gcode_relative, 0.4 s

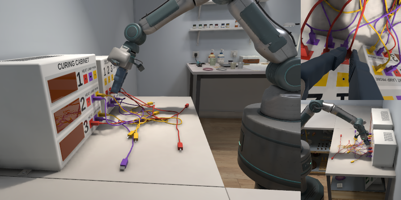R 675 273 117, 28 31 -91, -41 89 18, 12. Base. Camera 164 904 314, 45 -84 -30, -88 -47 -3

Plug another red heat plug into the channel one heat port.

G91 G1 X0.1 Y0.3 Z-7.2 A0.0 B0.0 C0.0 S0.0
